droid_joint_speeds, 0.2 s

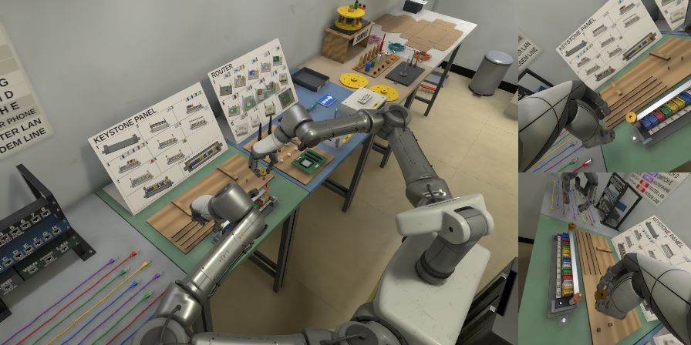R joints 79 66 -63 115 88 -59 17, 641 -148 124, 1 0 -100, 62 78 0, 16, tips 16 32 134, 27 65 135, 7 63 135, -11 46 61. L joints 81 62 -61 130 64 -89 83, 603 147 147, 0 0 -100, -100 3 0, 29, tips 15 -28 134, 26 -73 135, 7 -73 135, -11 -43 71. Torso joints 585. Base. Camera 122 562 995, 43 -57 -71, -77 -64 5

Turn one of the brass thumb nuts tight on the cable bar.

[-0.02, 0.03, 0.09, 0.10, 0.36, 0.00, -0.52, 0.99, 0.000, 0.000, 0.000, 0.000, 0.000, 0.000, 0.000, 0.000, 0.000, 0.000, 0.000, 0.000, 0.08, -0.40, -0.13, -0.15, -0.13, -0.19, 0.26, 0.72, 0.000, 0.000, 0.000, 0.000, 0.000, 0.000, 0.000, 0.000, 0.000, 0.000, 0.000, 0.000, -0.001, 0.000, 0.000, 0.00]
